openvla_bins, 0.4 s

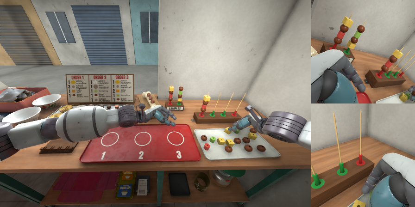R 451 133 597, -29 50 82, 81 -33 48, 23, tips 21 28 153, 22 88 154, 9 54 93. L 96 94 582, 87 49 6, -23 52 -82, 16, tips 21 -32 153, 23 -83 155, 8 -54 92. Base. Head 10 34. Camera 510, 0 -83 -56

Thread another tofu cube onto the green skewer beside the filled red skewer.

128 131 131 128 128 128 50 128 128 128 128 128 128 128 128 128 128 128 128 128 128 128 34 128 128 128 128 128 128 128 128 128 128 128 128 128 128
